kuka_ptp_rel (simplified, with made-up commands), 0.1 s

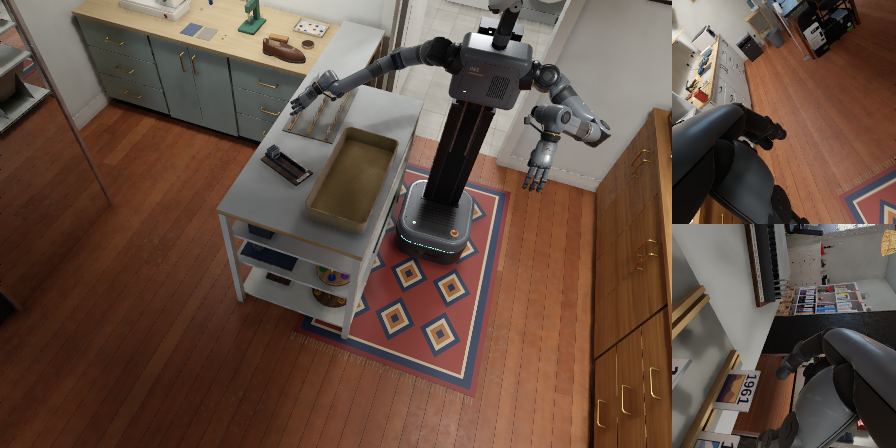R joints -41 38 37 88 37 -19 -33, 193 -829 95, -3 -71 -70, 98 -15 12, 35, tips 16 11 124, 27 81 125, 6 44 75, -13 40 67. L joints 45 60 -23 124 54 -96 52, 570 207 380, 0 0 -100, -100 0 0, 96, tips 17 13 122, 29 -106 123, 6 -107 125, -18 -107 121. Torso joints 735. Base. Camera 1910 -186 1583, -59 -13 -79, -29 96 6

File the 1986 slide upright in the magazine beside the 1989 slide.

R: PTP_REL {A1 -4.46, A2 3.14, A3 -2.21, A4 -0.62, A5 5.65, A6 4.45, A7 -0.86}
R: GRIP(35.6)
L: PTP_REL {A1 0.07, A2 -0.05, A3 -0.08, A4 -0.09, A5 -0.03, A6 0.01, A7 -0.02}
